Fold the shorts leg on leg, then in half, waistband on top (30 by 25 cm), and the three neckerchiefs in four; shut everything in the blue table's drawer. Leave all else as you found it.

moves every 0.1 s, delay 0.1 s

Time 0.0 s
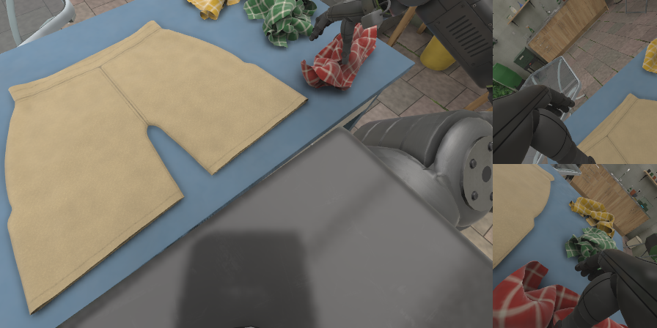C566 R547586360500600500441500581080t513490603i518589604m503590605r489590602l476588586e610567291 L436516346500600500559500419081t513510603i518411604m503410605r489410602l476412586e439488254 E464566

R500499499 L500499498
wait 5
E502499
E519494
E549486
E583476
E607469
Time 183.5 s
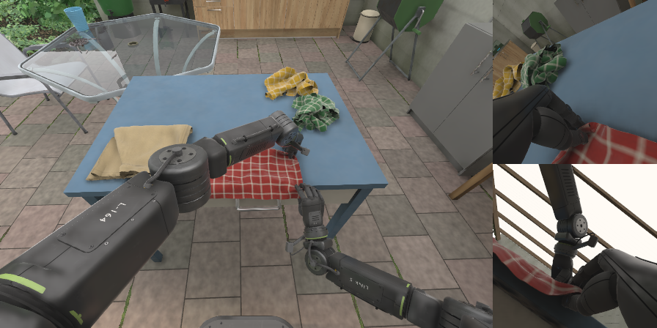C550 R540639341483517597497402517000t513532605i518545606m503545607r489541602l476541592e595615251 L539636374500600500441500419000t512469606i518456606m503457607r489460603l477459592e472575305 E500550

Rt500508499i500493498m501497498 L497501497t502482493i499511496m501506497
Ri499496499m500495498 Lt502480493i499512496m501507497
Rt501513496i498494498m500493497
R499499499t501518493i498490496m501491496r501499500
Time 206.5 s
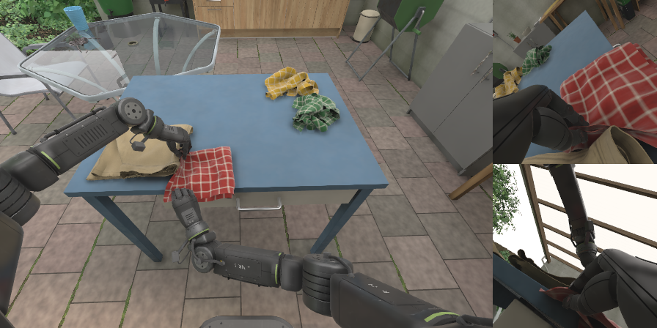C550 R448638335451531581484405527000t511531605i514543605m503542606r489538602l477540592e540618272 L451627365500600500406500467000t513468605i522460605m504459606r489461602l477461592e400575292 E500550

R501498499
hold
R501497499
L502499499
R500497498
hold
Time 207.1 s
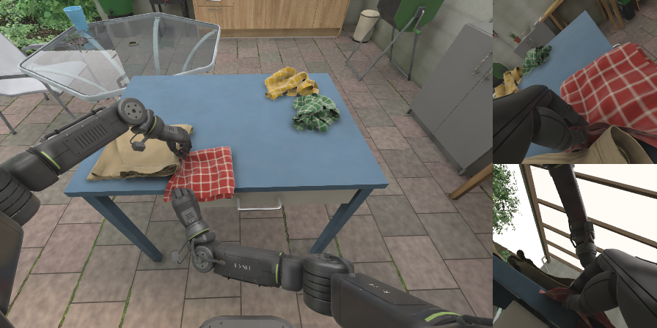C550 R448637335451531581484405527000t511531605i514543605m503542606r489538602l477540592e540618272 L451627365500600500406501467000t513468605i522460605m504459606r489461602l477461592e400575292 E500550

hold
R501498499
R501498499
R501497499
hold
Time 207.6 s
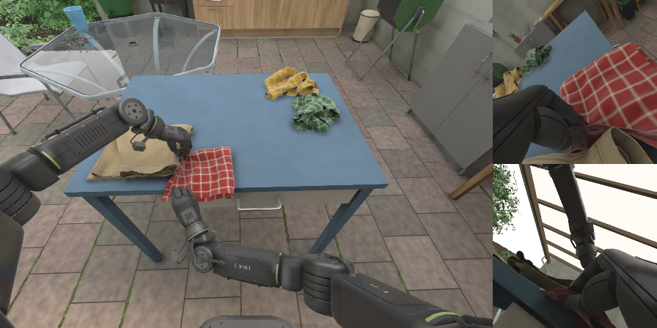C550 R448637335451531581484405527000t511531605i514543605m503542606r489538602l477540592e540619272 L451627365500600500406501467000t513468605i522460605m504459606r489461602l477461592e400575292 E500550

hold
hold
R503494499500500504500 L503495500
R506488500500500507500 L506490501500499499500
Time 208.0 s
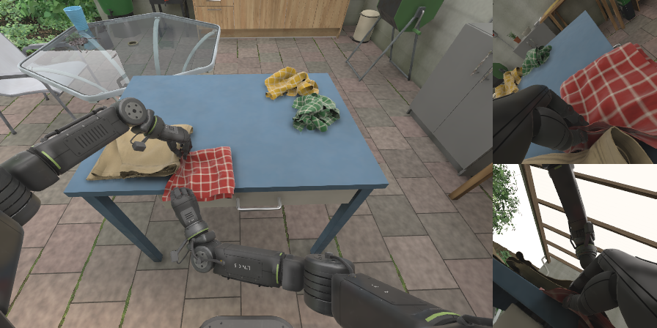C550 R448636335450531581485405527000t511531605i514543605m503542606r489538602l477540592e541619272 L451627365500600500406500467000t513468605i522460605m504459606r489461602l477461592e400575292 E500550

R509482500500500511500 L509485501501499498500
R511478501500500514500 L511483501501499498500
R513476501500500516500 L512481502501499497500
R515474501500500518500 L513480503501498497500e503493505
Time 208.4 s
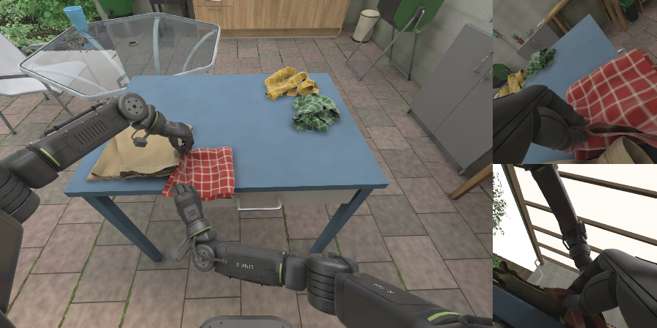C550 R450630335446524581498404527000t511531605i514543605m503542606r489538602l477540592e543619273 L454622366503600501406503466000t513468605i522460605m504459606r489461602l477461592e401573292 E500550

R518474502500500520500 L515479503501498497500e503492505
R521474502500500521500 L517479503502498497500e503492505
R523475502500500521500 L519480503502498496500
R525475501499500520500 L520480503502498496500
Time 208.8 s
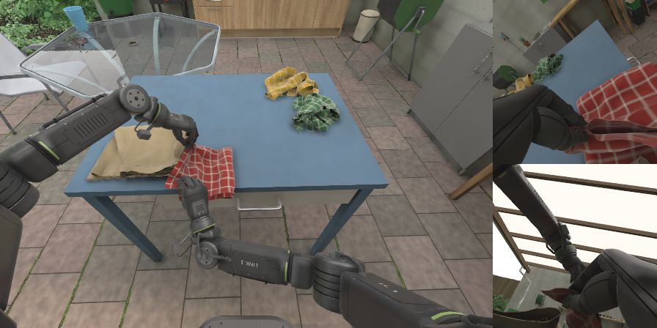C550 R456621336442511581520406528000t511531605i514543605m503542606r489538602l477540592e547619273 L460615367506600503407507464000t513468605i522460605m504459606r489461602l477461592e401571294 E500550

R527476501499500520500 L521481503502499496500
R530477502500500519500 L522482504502499496500
R531480502500500519500 L522483504502499496500
R531482502500500518500 L522485504502499496500
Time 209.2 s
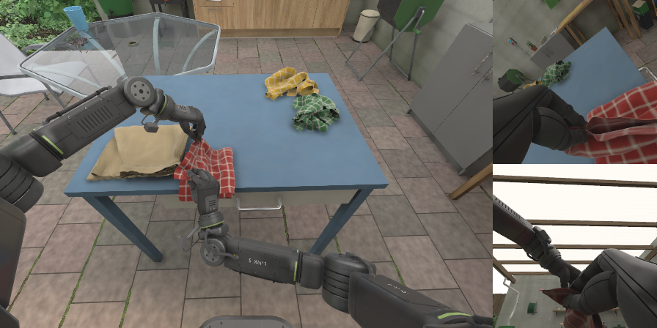C550 R466613337441499581540413529000t511531605i514543605m503542606r489538602l477540592e552619273 L467609369511599505408512463000t513468605i522460605m503459606r489461603l477461592e403570296 E500550

R530484501500500516500e514503493 L521487503501499496500
R529485501500501515500e512505489 L520489502501499497500
R527488500500501513500e511505489 L518490502501499497500
R523491500500500511500e509504493 L515492502502499498500
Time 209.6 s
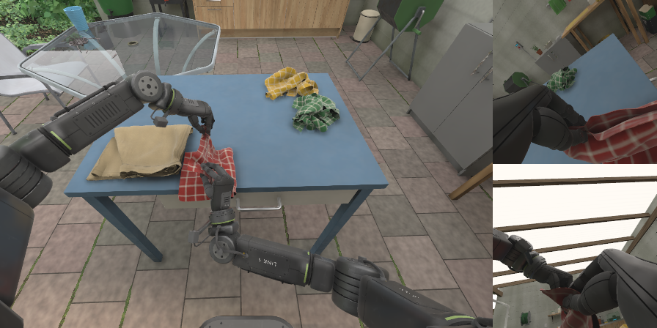C550 R475608337442489581555421529000t511531605i514543605m503542606r489538602l477540592e556621270 L473606370515599506409516462000t513468605i522460605m503459606r489461603l477461592e406570298 E500550

R515494500500500507500 L510494501
R508497500 L506497500
hold
hold
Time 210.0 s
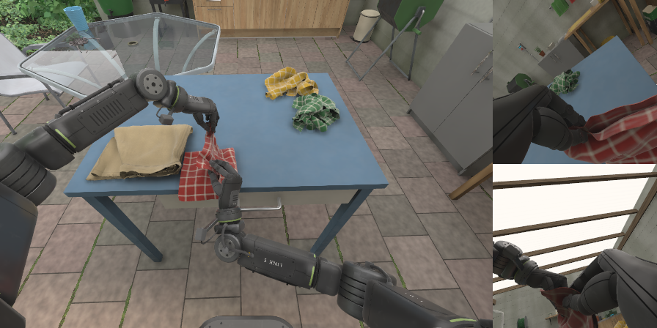C550 R479607338443486581559425529000t511531605i514543605m503542606r489538602l477540592e558621269 L476604371516598507409518461000t513468605i522460605m503459607r489461603l477461592e407569298 E500550

hold
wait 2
R496502498500500498500 L496502499500500499500
R491504498501500495500 L491505499501500498500
R485508498501500492500 L486508499501500497500
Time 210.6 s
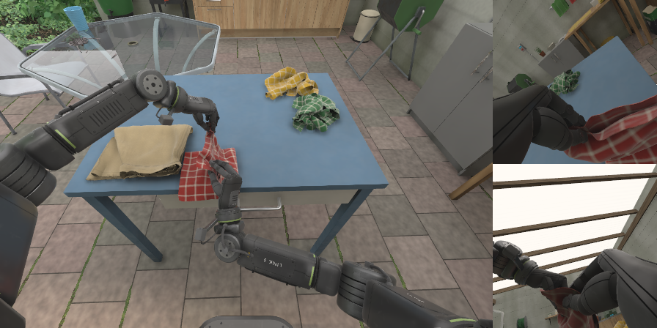C550 R477607338443487581558424529000t511531605i514543605m503542606r489538602l477540592e557621269 L474605371517598507410518461000t513468605i522460605m503459607r489461603l477461592e406570298 E500550

R482510499501500490500 L483510499502500497500
R480513499500500488500 L480513499502500497500
R479514498500500487500 L479515499502499496500
R478516497500500486500 L479517499502500495500
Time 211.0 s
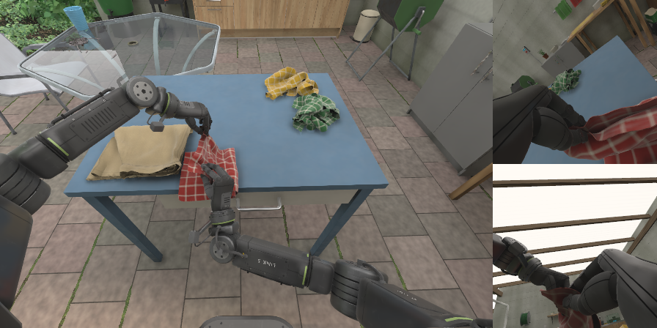C550 R471612338442494581548417528000t511531605i514543605m503542606r489538602l477540592e554621270 L468609371521597509411523462000t513468605i522460605m503459607r489461603l477461592e403573295 E500550

R478518497500500485500 L479518499502500495500
R479520498500500484500 L480520499502500495500
R481522498500500483500 L481521499503500495500e495512491
R482523497501500483500 L482522499503500495500
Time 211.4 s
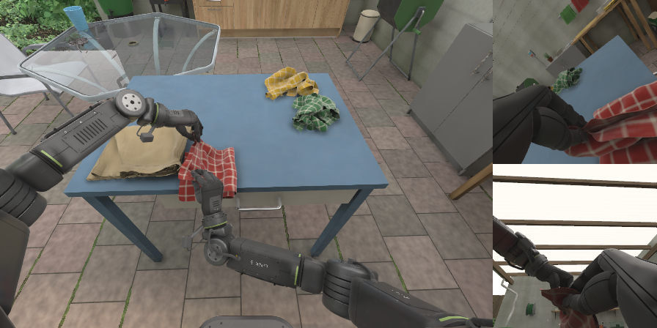C550 R464619337441504581532410528000t511531605i514543605m503542606r489538602l477540592e550621270 L462616371527596511412529462000t513468605i522460605m503459607r489461603l477461592e401578291 E500550

R484524497501500483500 L483523499503500494500
R486524497500500483500 L485524499503500494500
R489523497500500484500 L487523499503500495500
R492522497500500485500 L490522499502500496500
